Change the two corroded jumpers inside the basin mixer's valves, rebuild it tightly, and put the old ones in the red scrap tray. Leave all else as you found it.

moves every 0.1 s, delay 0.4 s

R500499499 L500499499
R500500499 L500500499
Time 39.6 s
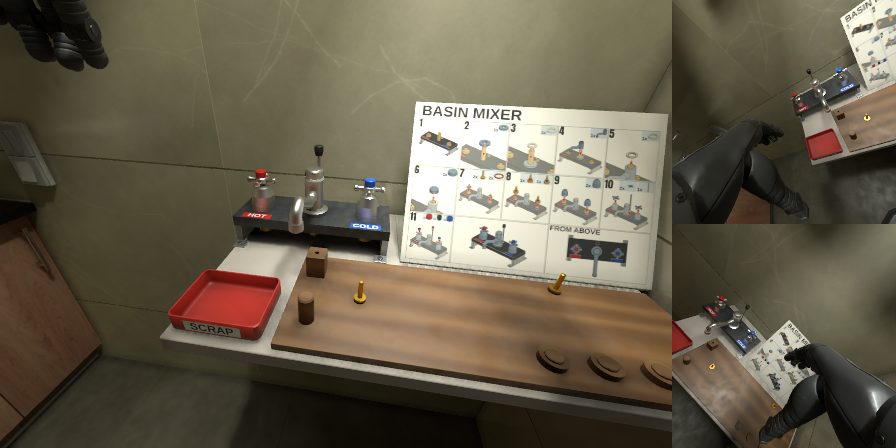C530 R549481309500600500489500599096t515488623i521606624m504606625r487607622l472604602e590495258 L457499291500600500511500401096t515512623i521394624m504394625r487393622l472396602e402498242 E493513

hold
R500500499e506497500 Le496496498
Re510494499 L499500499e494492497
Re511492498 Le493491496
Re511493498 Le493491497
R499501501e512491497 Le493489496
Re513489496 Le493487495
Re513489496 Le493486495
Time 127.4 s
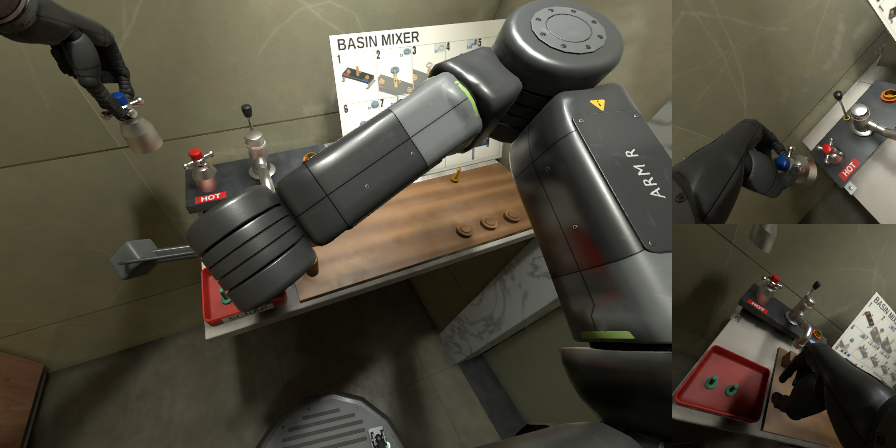C551 R481590309499600506484494599007t516531624i516563625m506543574r490540566l479539559e557529319 L422552347500600500507500400009t516471624i515439625m507455563r490457556l478458551e379525262 E489546

R544500529500503500500
R543500531500504500500
R542500532500504500500
R542500532500503500500
R542500532500503499500
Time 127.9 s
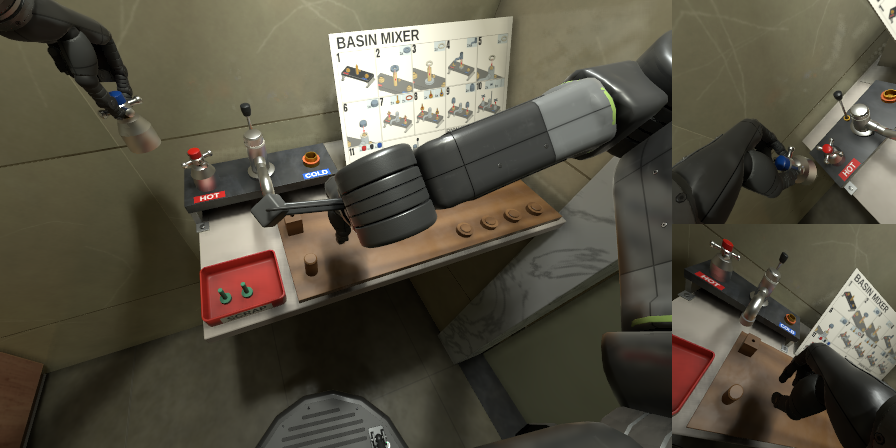C551 R506589323499600506486494599007t516531624i516563625m506543574r490540566l479539559e590534312 L422551347500600500507500400009t516471624i515439625m507455563r490457556l478458551e378525261 E489546

R543500532501504499500
R542500532501504500500
R542500532500504500500
R542500532500503500500
R541500532501503500500
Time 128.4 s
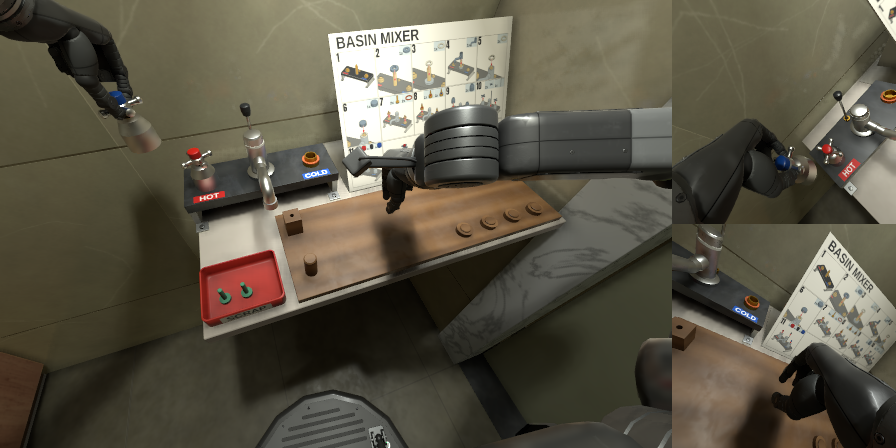C551 R529590340500600505492495600007t516531624i516563625m506544574r490540566l479539559e611541298 L422551347500600500507500400009t516471624i515439625m507455563r490457556l478458551e378525261 E489546

R541499532501504500500
R542499532501504500500
R540499530500503500500
R536500527500503500500
R527499521501503500500
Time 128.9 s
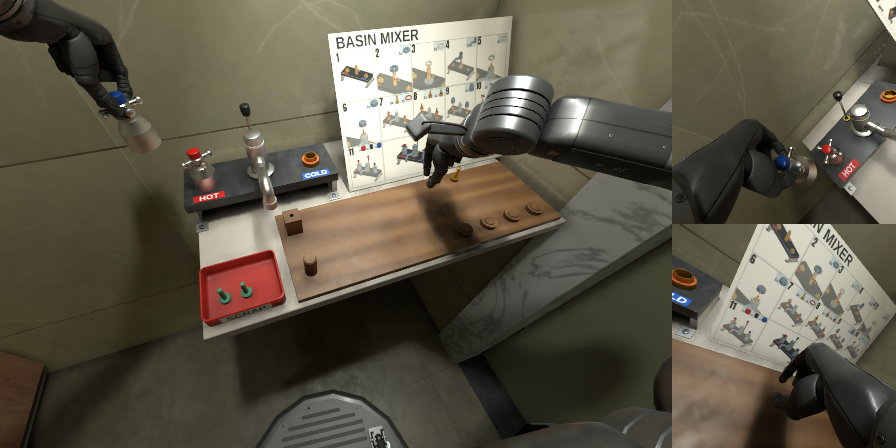C551 R551591358500600506499494600007t516531624i516563625m506544574r490540566l479539559e620545288 L422551347500600500507500400009t516471624i515439625m507455563r490457556l478458551e378525261 E489546

R518499514
R509498506e500497500
R503498501
hold
hold
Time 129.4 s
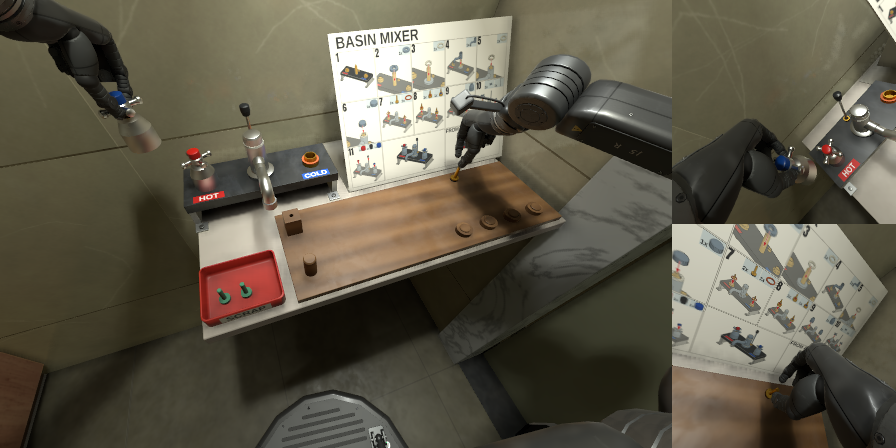C551 R570591372500600506504494600007t516531624i516563625m506544574r490540566l479539559e621547285 L422551347500600500507500400009t516471624i515439625m507455563r490457556l478458551e378525261 E489546

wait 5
R498498499
hold
hold
hold
R499503498
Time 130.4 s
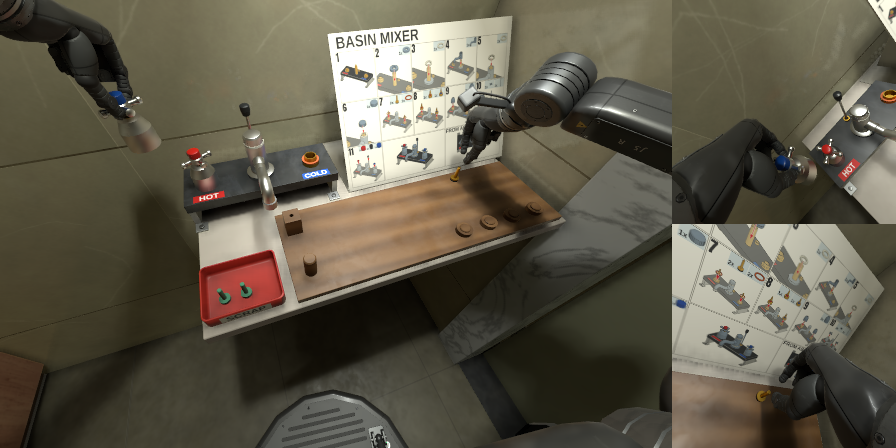C551 R572591374500600506505494600007t516531624i516563625m506544574r490540566l479539559e622546285 L422551347500600500507500400009t516471624i515439625m507455563r490457556l478458551e378525261 E489546

R498508498
R498513498
R499515499
R500515499 Lt500479493
R500513499t499503500i500497500
R500509499t499505500i500495500
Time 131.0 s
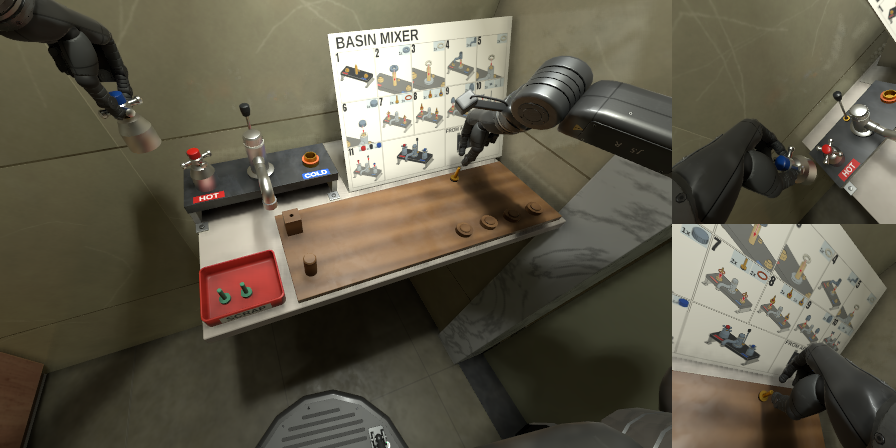C551 R571593374500600506505494600007t516531624i516563625m506544574r490540566l479539559e621547285 L422551347500600500507500400009t516471624i515439625m507455563r490457556l478458551e378525261 E489546

R500506499i500495500
Rt500505500i500495500
Rt500505500i500495500
Rt500505500i501495500
Rt500502499i500497499 Lt503480493i504522491
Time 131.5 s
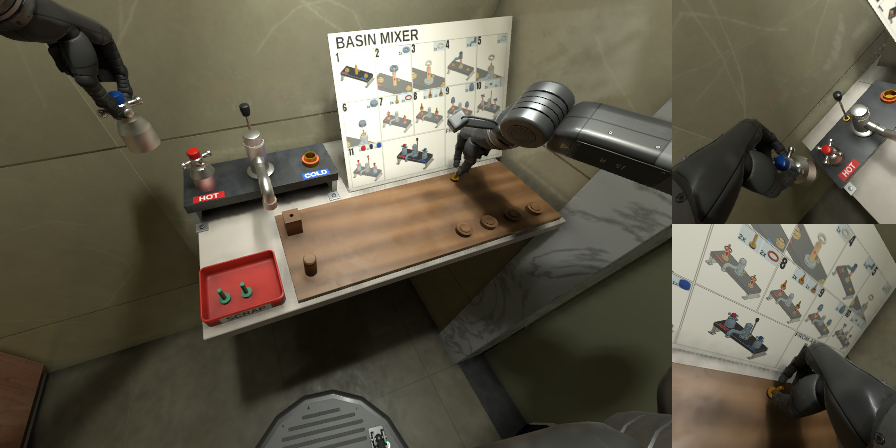C551 R571601373500600506505494600002t515534625i516559626m506544574r490540566l479539559e621549286 L422551347500600500507500400009t514470624i515439625m507455563r490457556l478458551e378525261 E489546

Rt501506497i501493497m500500498r500500499l500500499
Rt501511496i502489496m500500497r500500497l500500497
Rt502512496i502489496m500500497
Rm500500497r500500497l501500497
Ri502489496m500500497r500500497l501501497
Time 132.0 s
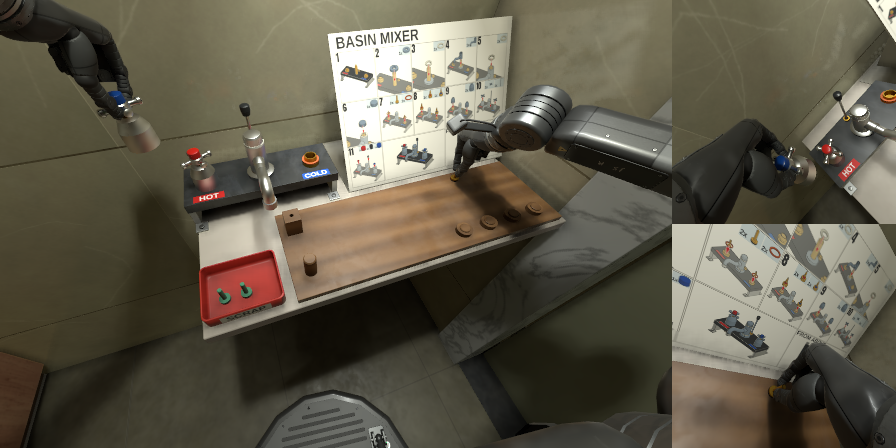C551 R571601374500600506505494600000t515537625i516556626m506544574r490540566l479539559e621549286 L422551347500600500507500400009t514471624i515439625m507455563r490457556l478458551e378525261 E489546

Rt501510497i501491497m500500497
R499497499t501505499i501496499m500500497r500500497l500500498
R499488499m500500497r500501498l500501498 Lt504479494i504521492
R498476499i501495498l500501499
R494464498l500501500
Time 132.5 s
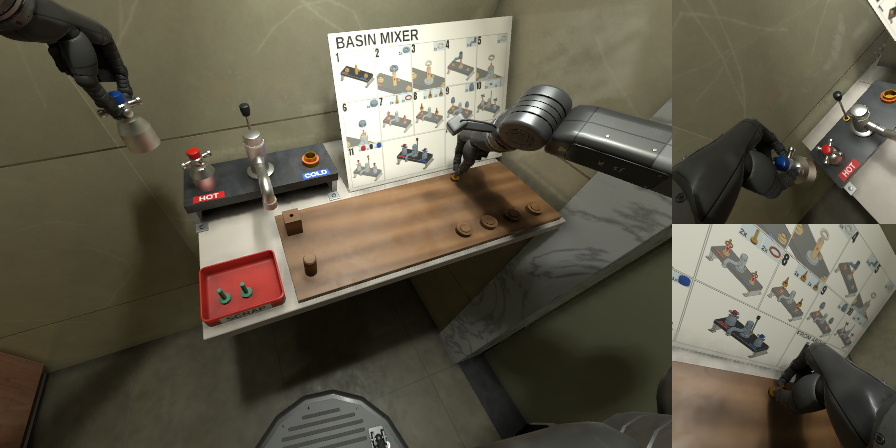C551 R571601374500600506505494600000t515538624i517555626m506544569r490540561l479540555e621549286 L422551347500600500507500400009t514471624i515439625m507455563r490457556l478458551e378525261 E489546

R485457496500499500500
R470462493500497500500e490485512
R457474491500495500500e485485518
R450482490500495499500e480486520
R448486489500495499500e478488523
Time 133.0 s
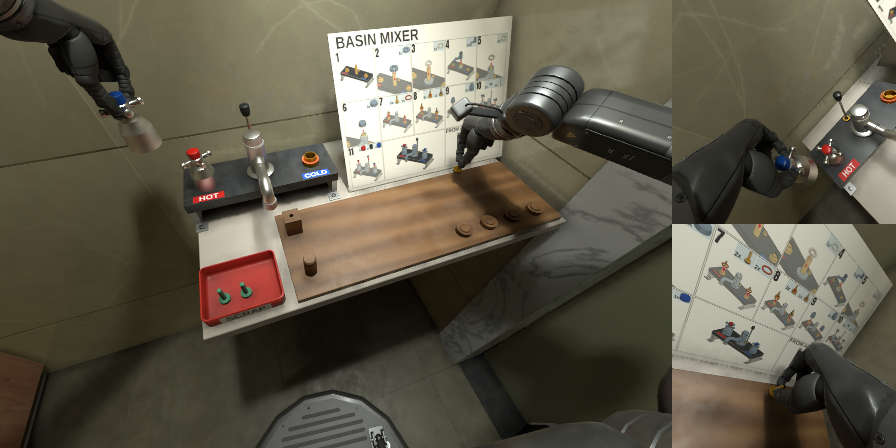C551 R569590373500600506505494600000t515538625i517555626m506544566r491541559l479541553e620545287 L422551347500600500507500400009t515471625i518439625m507455563r490457556l478458551e378525261 E489546

R447486489500495500500e476488523 Lt504479493
R448486489500495501500e474487522
R448487489500494501500
R448488490500494500500
R447489493500495500500
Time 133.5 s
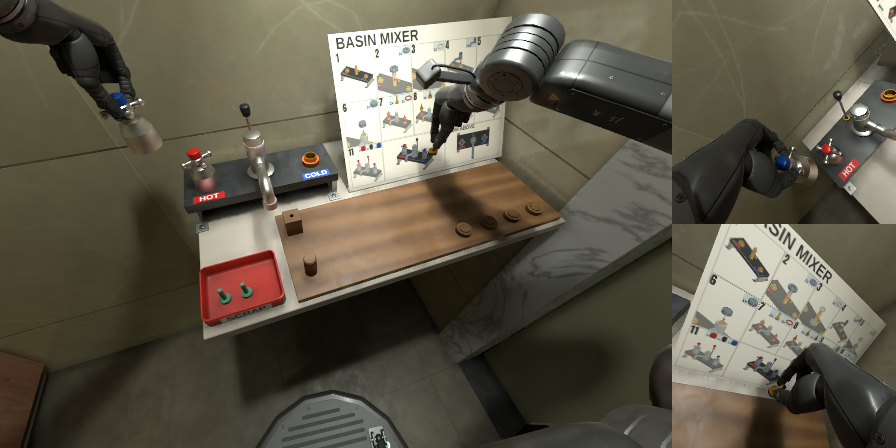C551 R545578369500600506496494600000t515538625i517555625m506544566r491541559l479541553e610538297 L422552347500600499507499400009t515471625i518439625m507455563r490457556l478458551e378525261 E489546

R446492497500496500500
R447495503
R448498508500498500500 Lt504478493
R451500512
R455502514t502507498i501494498r499501500
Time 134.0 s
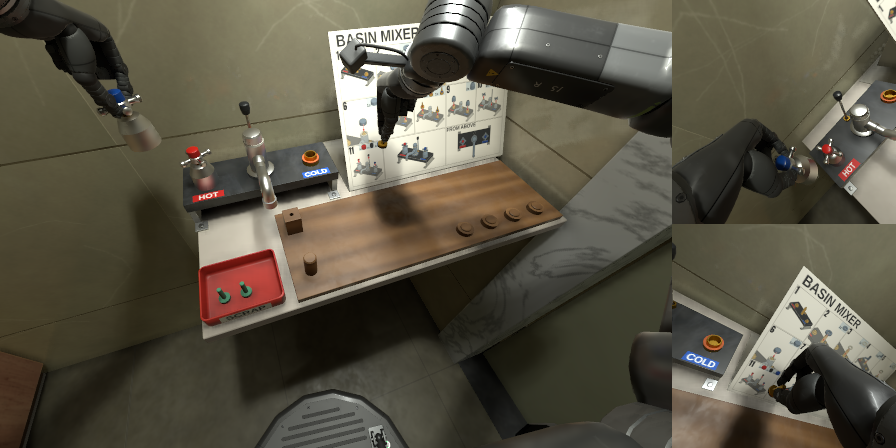C551 R517572365499600506486494599000t515538625i517555625m506544566r491541559l479541553e593531309 L422551347500600500507500400009t516471625i518439625m507455563r490457556l478458551e378525261 E489546

R466503512t502508497i501493497r499501499
R479502508501500501500t502509497i501492497m500501498r499501498l500500499
R491500503t501507498r500501498l500501498
Rt501505499i500495499m500500499l500500499
Rm500500501r500500501l500500501
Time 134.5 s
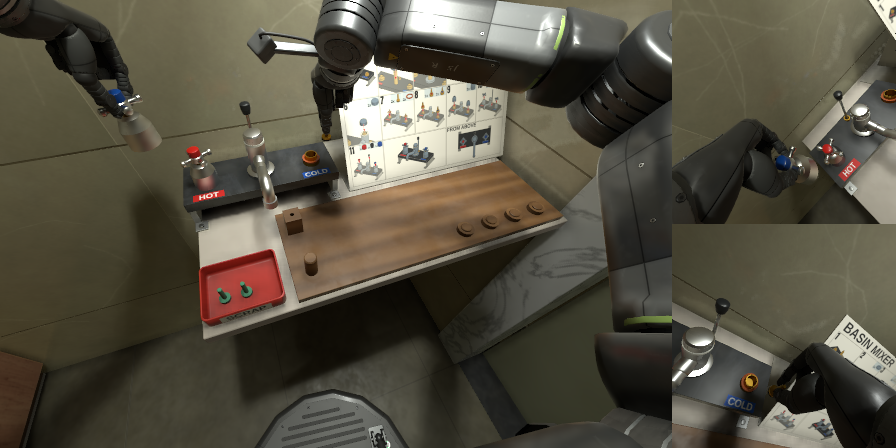C551 R493572370500600505484495599000t515538625i517555625m506544566r490541559l479541553e573530317 L422551347500600500507500400009t516471625i518439626m507455563r490457556l478458551e379525261 E489546

Rt501505498 Lt504478493
Rm500500502
hold
R502499499
R503499500
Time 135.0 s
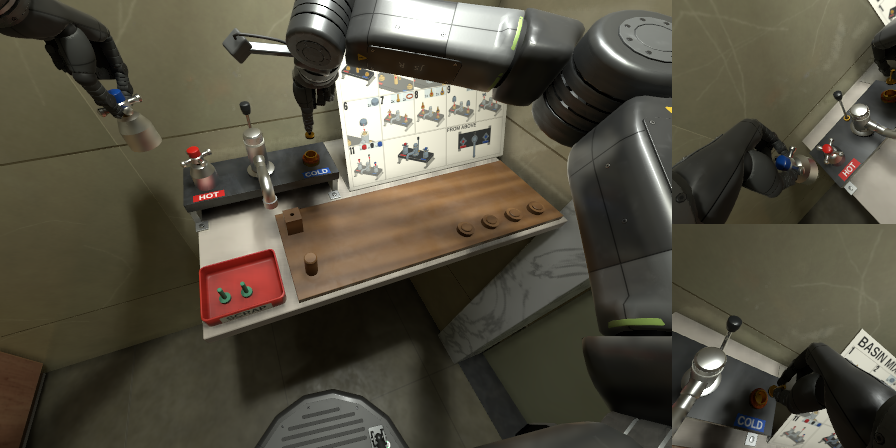C551 R487573372499600506484494599000t516538625i516556626m506544565r490542558l478541553e567531318 L422551346500600500507500400009t516471625i518439626m507455563r490457556l478458551e378525261 E489546

hold
hold
hold
R499504498
R498510498
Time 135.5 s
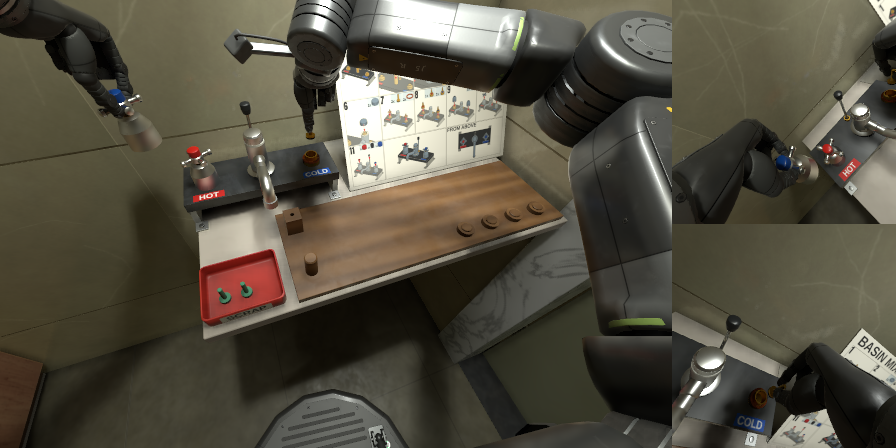C551 R487573372499600506484494599000t516538624i516556626m506544567r490542559l478541553e567531318 L422551347500600500507500400009t517471625i518439626m507455563r490457556l478458551e379525261 E489546

R499516498
R501517499e500504501
R502517499e500504501
R501514499e498506502
R501513499e499508502
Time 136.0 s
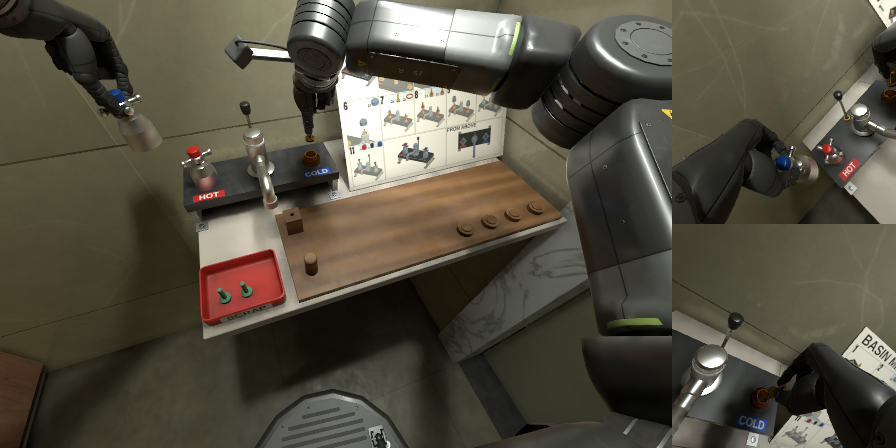C551 R486576372499600506484494598000t516538624i516556626m506544567r490542559l478541553e567533319 L422551347500600500507500400009t517471625i518439626m507455563r490457556l478458551e379525261 E489546

R501509500
R501507499t499505499i501494498r500500501
R502506499
R501503499
R501502499t500504499i500496499
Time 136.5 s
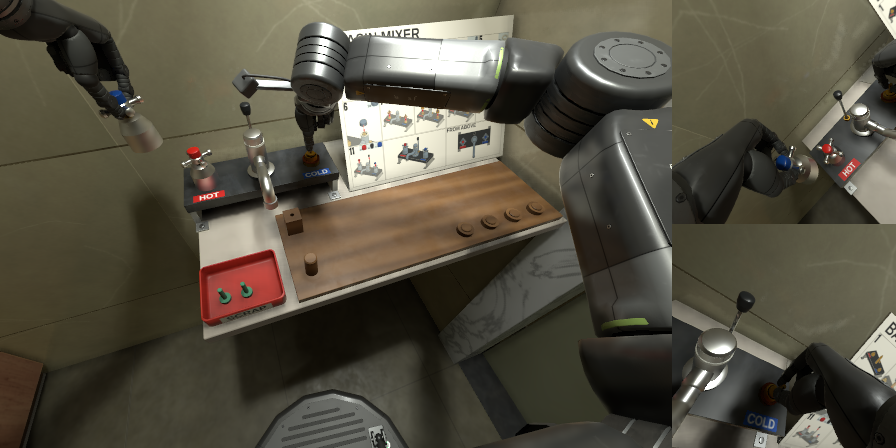C551 R486585372499600506484494599000t516538624i516556626m506544567r490542559l478541553e567535320 L422551347500600500507500400009t517471625i518439626m507455563r490457556l478458551e379525261 E489546

R501501499t500501500i500499500
R501500499t500499500i500501500
Ri500501500
Rt501497500i500502500
Rt501496500i500502500 Lt504479492
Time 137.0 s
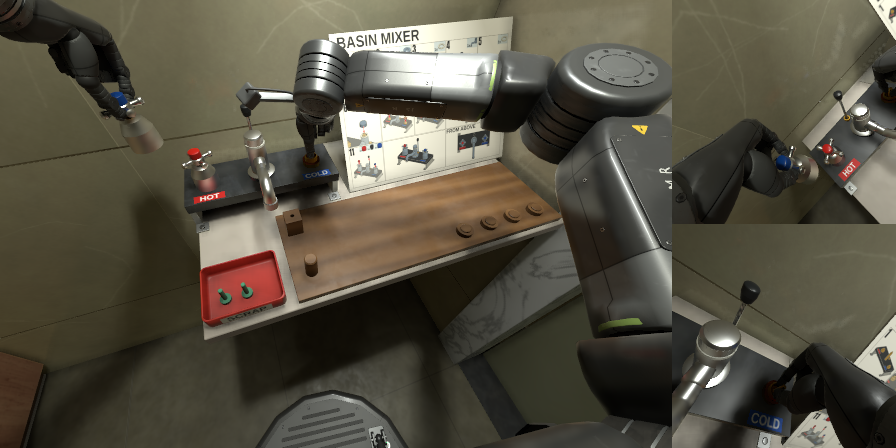C551 R486588372499600506484494599000t515538625i516555626m506544567r490542560l478541553e567537320 L422552347500600500507500400009t517471625i518439626m507455563r490457556l478458551e378525261 E489546

Rt500493500i499506499m500500501r500500501l500500501
Rt500494500i499505499m500500502r500499503l501498503
Rt500497500m500500502r500498503
Ri500501500m500500502r500498503l500500503
R501497499m500500502r500499503l500500503
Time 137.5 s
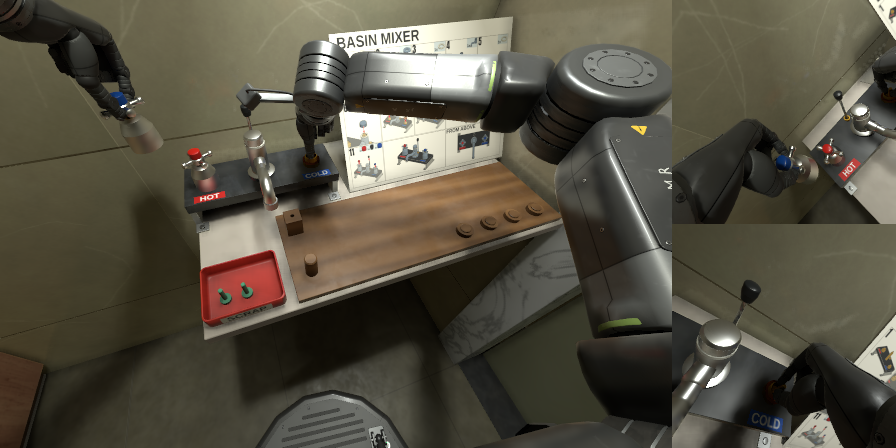C551 R486589372499600506484494599002t515535624i516558626m506544567r490542560l478541553e567537320 L422552347500600500507500400009t518471624i518439626m507455563r490457556l478458551e378525261 E489546

R501487499m500500502l500500502
R502475499m500500502r500500502 Lt501479494
R504460498m500500502l501500501
R510452496500501500500t500497500i500503500m500500502 L503498499
R524455492500502500500t500491500i500509500m500500502 L511498503500498500500
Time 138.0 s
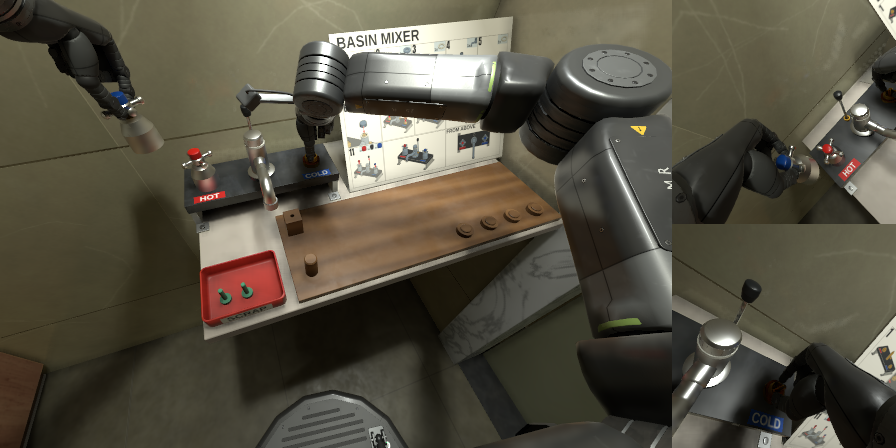C551 R486588372499600506484494599008t515531624i516562625m506544570r490540564l478540558e567537320 L422552347500600500507500400009t519471624i518439626m507455563r490457556l478458551e378525261 E489546

R538466487500503500500t500486500i500514500 L523498508500496501500
R549478484500503500500t500483500i500517500m500499501 L538498514500494501500
R553487483500503500500t500482500i500518500m500499501 L548498517500492501500e533486531
R554491483499504500500t500482500i500518500 L552499519500491502500e540484532
R553491482499504500500t500482500i500517500 L551498519500491502500e545485532
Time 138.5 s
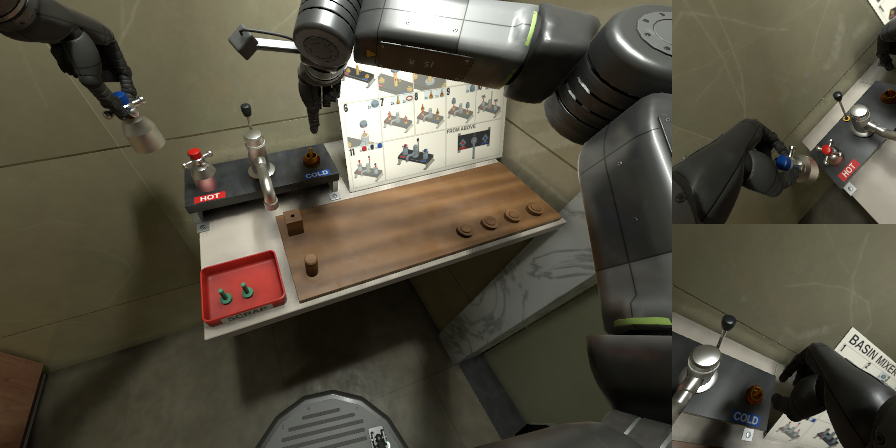C551 R493568370499600506486494599016t515526624i516568625m506544573r490540566l479539559e575527316 L425552348500600500509499400009t518471625i518439626m507455563r490457556l478458551e382524265 E489546

R552489481500504500500 L551497519500491501500e549488531
R552489481500504499500 L550498519501491501500e552492529
R551490482499504499500 L550499519501491501500e556495527
R551491482499504500500 L551499519500491501500e560497523
R551490482500504500500 L550501519500491501500e563501520
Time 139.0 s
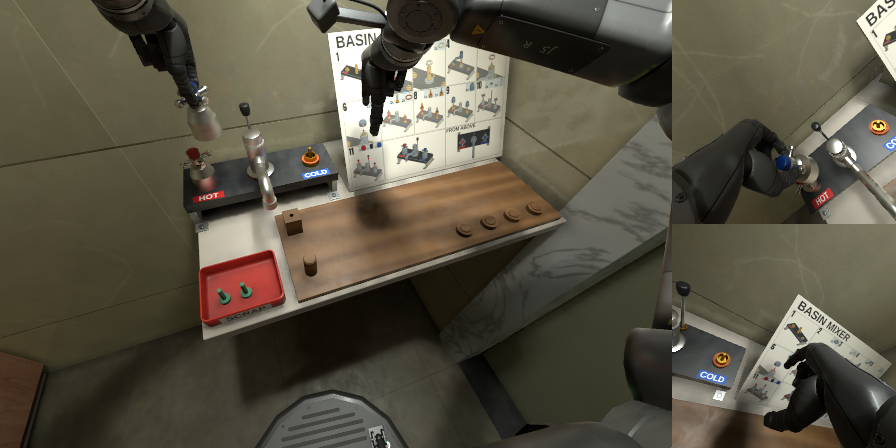C551 R520561361499600506493494600057t515498625i515596625m506543574r490540566l479539559e599528304 L449551358498600499524499403009t518471625i518439626m507455563r490457556l478458551e403516281 E489546

R552490481500503499500 L547506518500491501500e561511517
R549490482500503499500 L535516513500493500500e546520516
R544491484499504500500 L523525508500496500500e528522512
R532492487 L510531504501498500500e509524510
R521494491500502499500 L502534501501499500500e499524509
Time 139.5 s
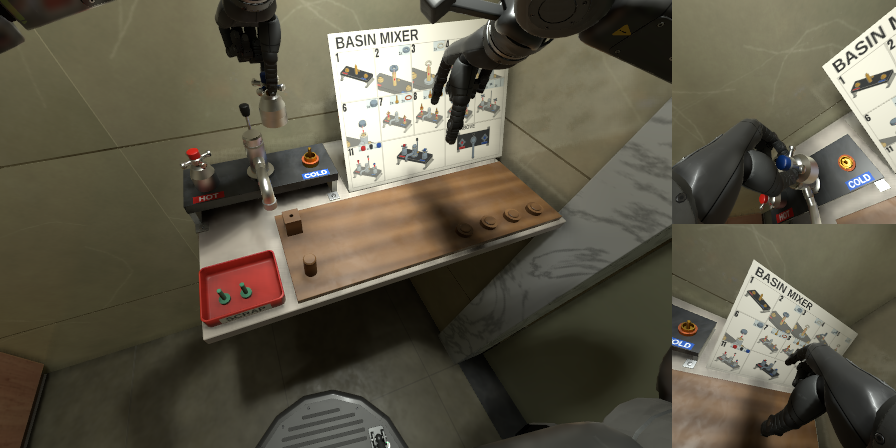C551 R548557352499600507500493600062t515494625i516599625m506543574r490540566l479539559e618534286 L477552369496600498540500408009t518471625i518439626m507455563r490457556l478458551e434516293 E489546

R510497495500501499500 L499533499
R503498498 L499527499
L500520499
L500514498
L499511498e499511503
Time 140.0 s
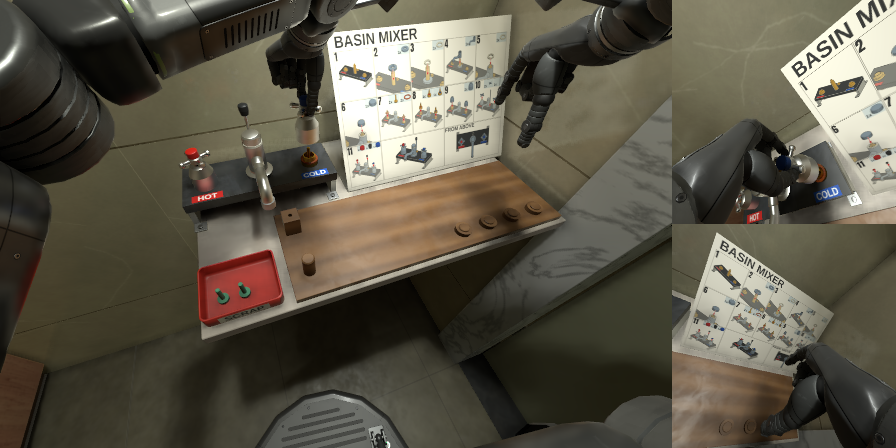C551 R567553345500600506505494600062t515494625i516599625m506543574r490540566l479539559e625539276 L486568372496600497546500411009t518471625i518439626m507455563r490457556l478458551e439528298 E489546

L498510499t501484495i501516494e498514503
L499507499t500494499i500506499
Lt500501500i500499500
L499500498t500501500
Lt500502500i500498500
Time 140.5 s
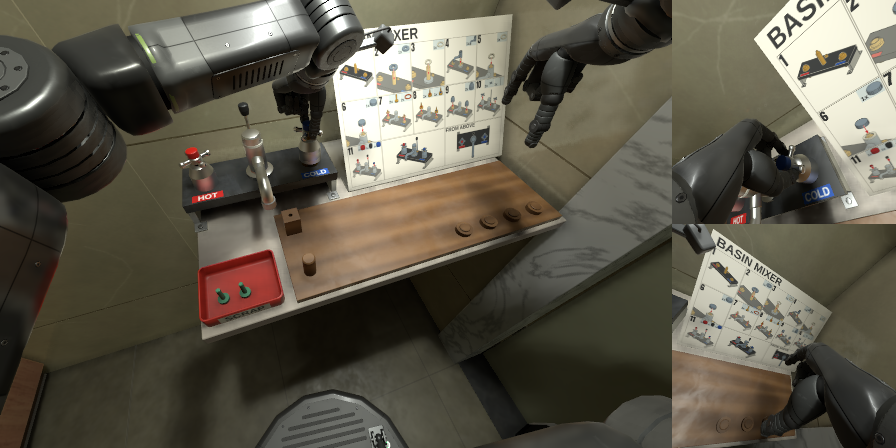C551 R568553345500600506505494600062t515494625i516599625m506543574r490540566l479539559e625539276 L486578372496600498546500411009t518471625i518439626m507455563r490457556l478458551e438534300 E489546

Lt500502500i500498500
Lt500505500i500494500m500500502r500501501l500501501
L500499499500500499500t498509499i499488499m500501505r500500503
L500498498501500498500t498513499i499485499m500502507r500501504l500501504
L500498498i498488500m500501507r500503504
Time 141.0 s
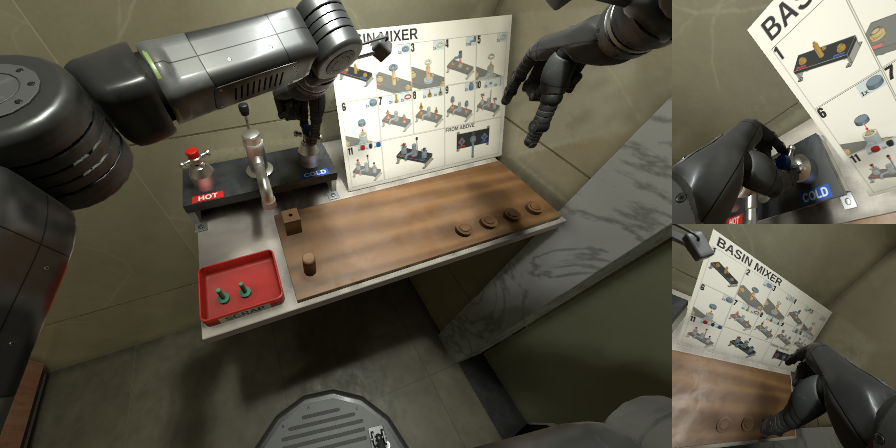C551 R568553345500600506505494600062t515494625i516599625m506543574r490540566l479539559e625539276 L486579372496600498546500411013t518473625i517436626m507455563r490457556l478458551e438535300 E489546

L500498499501500499500t499506500m499500506r500502506l501501506
L500498499501500499500t499503500
Ll501501504
L499499499t499500500m500500501r500500502
hold
